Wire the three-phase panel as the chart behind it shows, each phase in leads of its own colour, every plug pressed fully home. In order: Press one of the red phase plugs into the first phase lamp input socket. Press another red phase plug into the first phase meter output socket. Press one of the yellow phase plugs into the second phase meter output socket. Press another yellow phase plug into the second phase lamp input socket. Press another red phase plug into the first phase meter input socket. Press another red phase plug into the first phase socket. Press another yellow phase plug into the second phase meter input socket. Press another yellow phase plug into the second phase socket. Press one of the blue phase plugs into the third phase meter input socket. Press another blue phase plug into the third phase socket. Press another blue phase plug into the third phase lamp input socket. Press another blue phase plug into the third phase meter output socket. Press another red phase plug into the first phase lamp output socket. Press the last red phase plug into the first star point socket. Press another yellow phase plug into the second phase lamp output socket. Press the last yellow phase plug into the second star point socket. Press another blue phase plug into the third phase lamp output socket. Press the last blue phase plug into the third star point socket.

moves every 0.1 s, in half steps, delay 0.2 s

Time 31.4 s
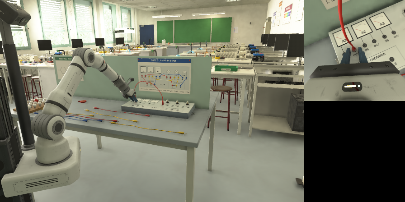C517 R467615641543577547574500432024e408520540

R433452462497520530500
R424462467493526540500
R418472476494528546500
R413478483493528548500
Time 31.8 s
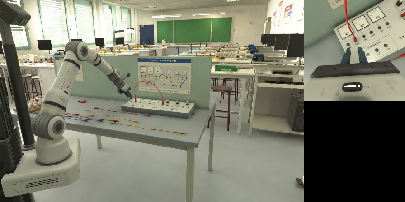C517 R455604633536583542566509425024e402512531

R408486487493528548500
R406490493493530548500
R407496495493530548500
R407500495493530548500
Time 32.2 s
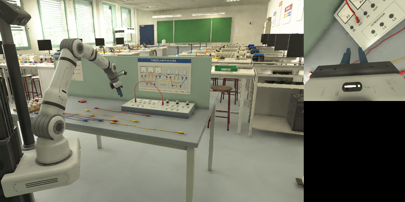C517 R438600629515593533544523413024e399510529

R405504495493530548500
R404508497495530549500
R406512497495528549500
R408514498495528549500
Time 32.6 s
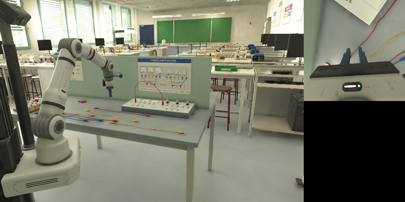C517 R419600628491596528516529406024e397510530

R408520498493530548500
R410522498493530548500
R415526498493530548500
R416530498495530549500
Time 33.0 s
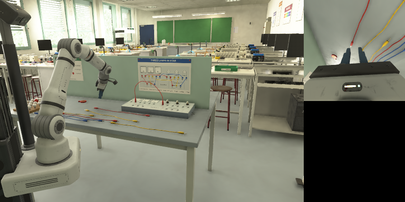C517 R401604627466590528487525404024e396510531

R420538500495530549500
R428546502495530549500
R447552502495526542500
R468556502495522536500
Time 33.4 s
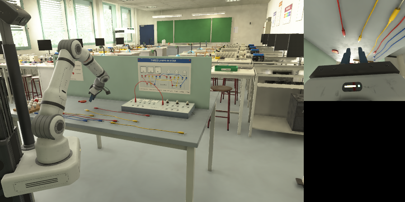C517 R384610627445576534461513409024e396513535

R485544501496514524500
R496526501498508512500
R498508499
hold
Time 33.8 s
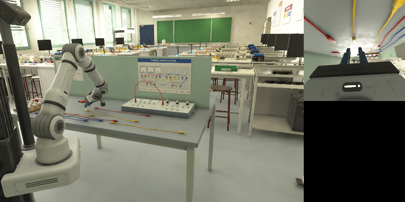C517 R378620628434564540448500415024e398517540

hold
hold
hold
R497512501501500498500
R497524501
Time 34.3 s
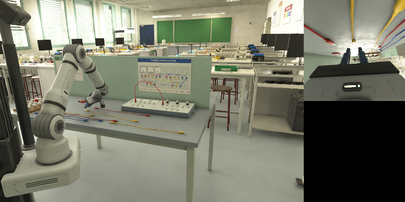C517 R378620627434564540447499415024e398518540

R497530501
R500526500
R500520500
R500514500
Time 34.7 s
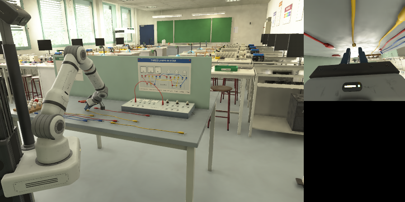C517 R378626628435564540447500415024e399520543

hold
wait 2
R500502500500500500476
hold
hold
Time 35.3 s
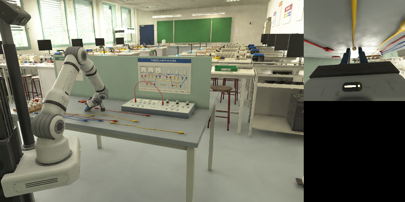C517 R378627628435564541447500415024e399521544

hold
hold
R498502499
hold
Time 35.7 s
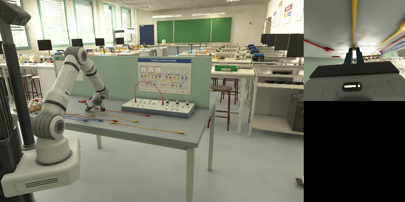C517 R378627628435564541447500415010e399521544

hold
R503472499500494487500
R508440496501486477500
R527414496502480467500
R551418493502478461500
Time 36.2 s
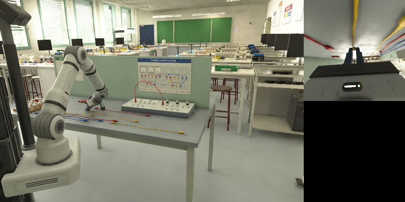C517 R378622627438569538451505413010e397517540

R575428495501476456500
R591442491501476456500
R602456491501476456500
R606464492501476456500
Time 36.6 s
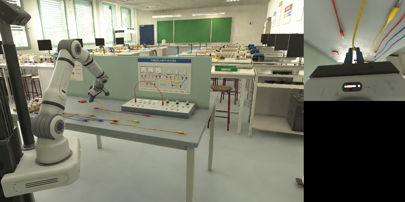C517 R392607626454584531469518407011e396511531

R610468491501474456500
R612472492501474456500
R614478492501476456500
R614482492502476454500
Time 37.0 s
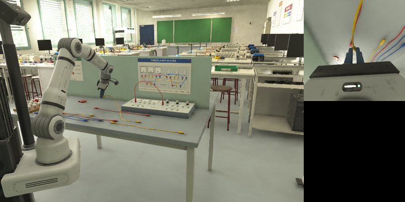C517 R414600624476594526493525403010e399509528

R614486491502476454500
R616492491502476454500
R618496494500476456500
R617500496500474456500
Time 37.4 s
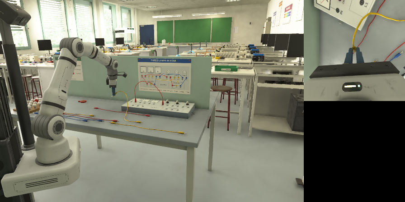C517 R437597623502597526517525405010e402509527

R617504502501474456500
R616506506502476454500
R613510520502476454500
R607516532501474456500
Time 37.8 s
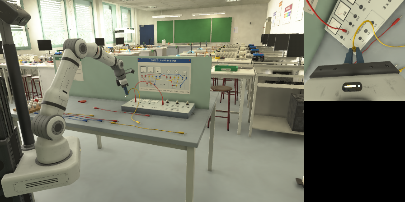C517 R461597623526592529539517410010e406511528

R597528546503474457500
R584538552503478459500
R557548544502484469500
R533554527501490484500
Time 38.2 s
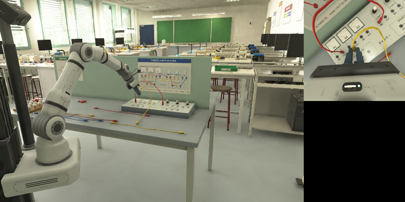C517 R481601631546581537557504418010e412518535

R513540511
R503522503501498498500
hold
hold
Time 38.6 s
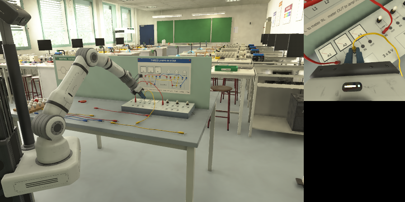C517 R486609635551577539561500421010e415523539

hold
hold
hold
R502500501504502493500
R502500501511502487500
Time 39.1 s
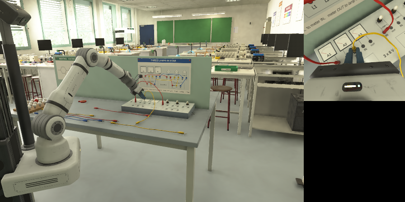C517 R486609635551577539561500421010e415523539

R500500500514500482500
R498500499514500483500
R497500501507500490500
R499500502504500495500
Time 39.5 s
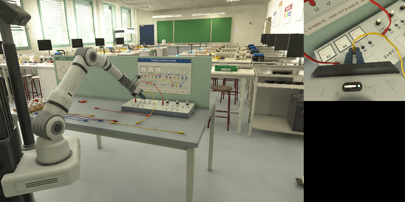C517 R486609635559568545561500421010e413522539

hold
hold
hold
R501508498
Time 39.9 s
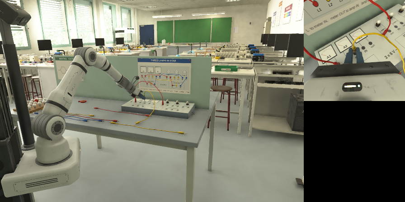C517 R486609635560565546561500421010e413522539

R501514498
R500516500
R500510500
R500508500
R500508500
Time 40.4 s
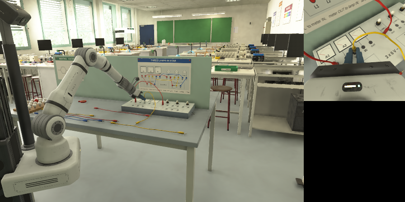C517 R486612635560566546561500421010e414523540

R500506500
hold
hold
hold
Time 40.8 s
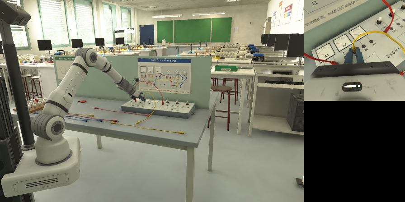C517 R486613635560565546561500421010e414523540

R500504500
R500508500
R500512500
R500516500
R500518500
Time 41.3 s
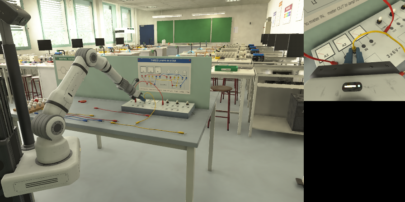C517 R486613635560565546561500421010e414523540

R500516500
R500520500
R500522500
R500524500
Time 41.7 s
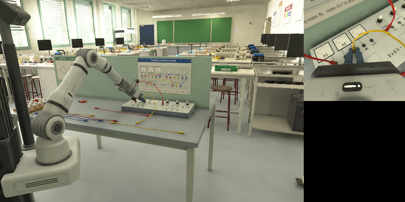C517 R486615635561564546561500421010e414524541

R500522500
R500520500
hold
hold
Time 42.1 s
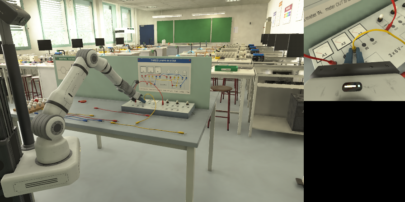C517 R486616635561564547561500421010e414525542

R500512500
R498506499496500505514
R498504499
hold
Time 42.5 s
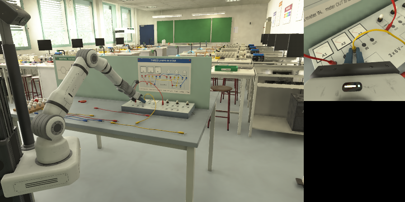C517 R486616635560565546561500421010e414524541

hold
hold
R501500498500500500500
R497498495
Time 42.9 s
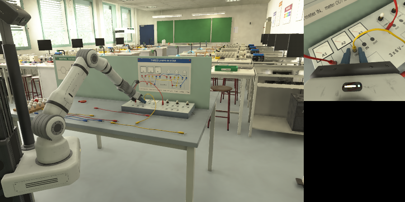C517 R485616635560566546561500421024e414524541

R482482484
R462466469499500502500
R446454453493498508500
R442456444484498516500
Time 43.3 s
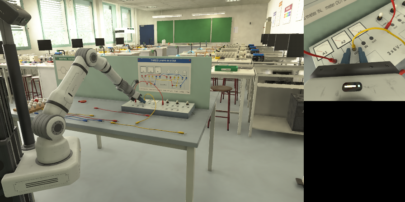C517 R482613632560566546561500421024e412520538

R447464443476498522500
R452474447473496525500
R455480445471494531500
R452482434468494534500
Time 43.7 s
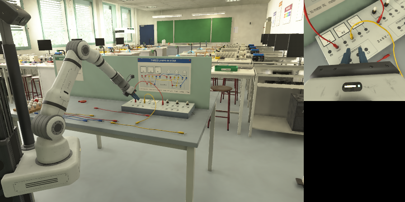C517 R471606621550579537562497422024e406511529

R447482422464494539500
R446484413462494540500
R454486409461494542500
R465492405460494540500
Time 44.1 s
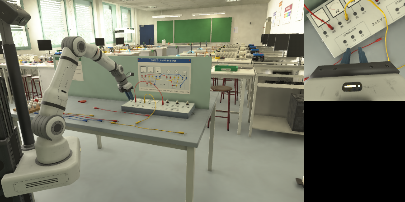C517 R462602606527595518566495425024e405507522

R481498402460494540500
R503506404462494540500
R522514411461494542500
R539522418459494542500
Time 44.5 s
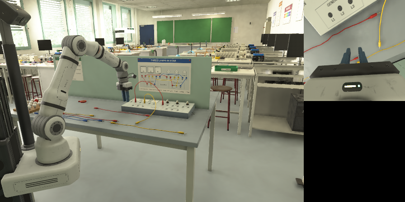C517 R458602586501600492571494430024e409507520

R549528425460494540500
R556532432460494540500
R554534436462494540500
R550544443462494538500
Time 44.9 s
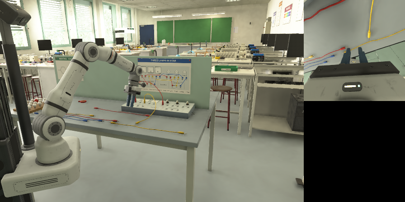C517 R467606571475590465575496434024e424518527

R541550450463494536500
R526556466467496529500
R512552481476496522500
R503534490487498513500
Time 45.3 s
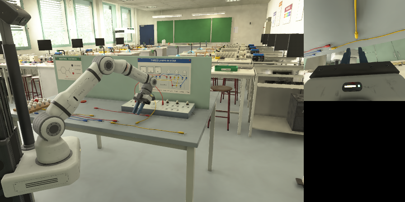C517 R475616561456570444578499437024e440537535

R501514496
R500504500
hold
hold
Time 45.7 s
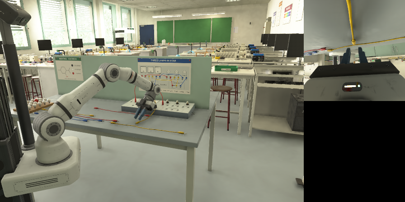C517 R476621560452564440578500438024e443543538

hold
hold
R500510500
R500520500500498500500
R501528498
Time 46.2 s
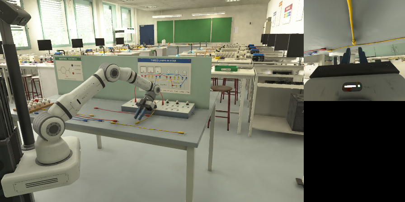C517 R476621560453564440578500438024e443544538

R500526500
R500520500
R500512500501500498500
hold
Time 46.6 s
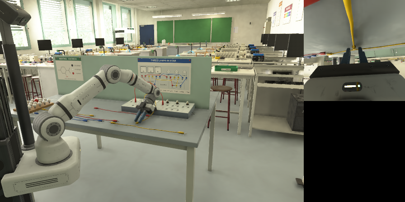C517 R476627560453564439579500439024e444546539

hold
hold
R500502500500500500476
hold
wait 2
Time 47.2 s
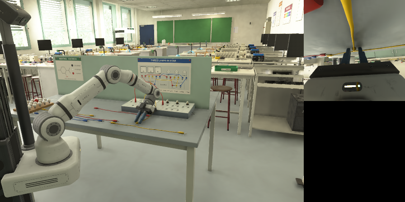C517 R476627560453565439579500439020e444546539

hold
hold
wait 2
R502472501513496494500
R509440505525494487500
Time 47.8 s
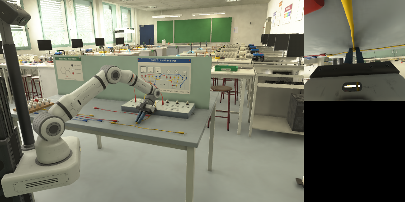C517 R476627560453565439579500439010e444546539

R523414514537492483500
R539416521542490480500
R559426532545490479500
R571434540545490479500
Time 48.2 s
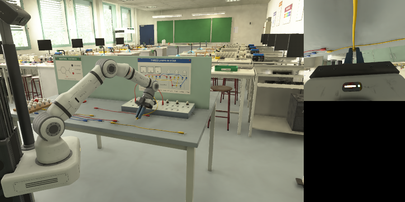C517 R479615562462578451582504443010e438532531

R584446546545488477500
R590456548547488477500
R593462549547490477500
R597470550547490477500
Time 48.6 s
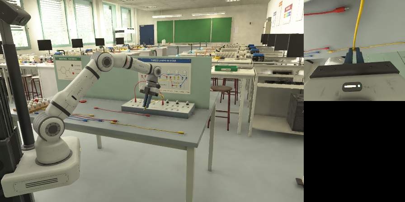C517 R494603570478595476587508451010e438527525

R599482553545490477500
R598488555545490477500
R597496558547490477500
R594502566547488477500
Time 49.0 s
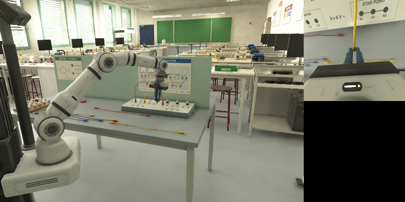C517 R513597581494600507592508461010e443529522

R582510579547488477500
R565514590547490477500
R547524597547490477500
R532532596545490479500
